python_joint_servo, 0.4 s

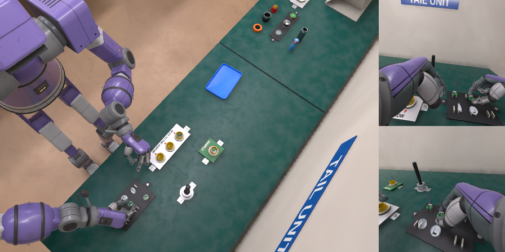R joints 87 53 -99 97 43 -10 81, 522 -101 43, -3 64 -77, 99 11 5, 7, tips 14 30 124, 15 60 126, 7 45 64, -10 43 56. L joints 30 24 -41 125 -16 -58 88, 472 12 109, 43 -56 -71, -89 -37 -25, 0, tips 21 -44 81, 17 -48 124, 6 -43 75, -10 -40 66. Torso joints 452. Base. Camera 730 -87 1128, -20 32 -93, 78 62 5
right.servo_j([1.524, 0.925, -1.733, 1.689, 0.744, -0.166, 1.406])
right.gripper.move(0.007)
right.move_thumb(0.014, 0.030, 0.124)
right.move_index(0.015, 0.060, 0.126)
right.move_middle(0.007, 0.045, 0.064)
right.move_ring(-0.010, 0.043, 0.056)
left.servo_j([0.520, 0.427, -0.723, 2.186, -0.285, -1.020, 1.537])
left.gripper.move(0.000)
left.move_thumb(0.021, -0.044, 0.081)
left.move_index(0.017, -0.048, 0.124)
left.move_middle(0.006, -0.043, 0.075)
left.move_ring(-0.010, -0.040, 0.066)
torso.move(0.452)
base.move(0.000, 0.000, 0.000)

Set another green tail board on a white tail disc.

right.servo_j([1.435, 0.973, -1.635, 1.785, 0.687, -0.255, 1.454])
right.gripper.move(0.000)
right.move_thumb(0.015, 0.038, 0.122)
right.move_index(0.016, 0.052, 0.124)
left.servo_j([0.520, 0.426, -0.724, 2.185, -0.287, -1.020, 1.537])
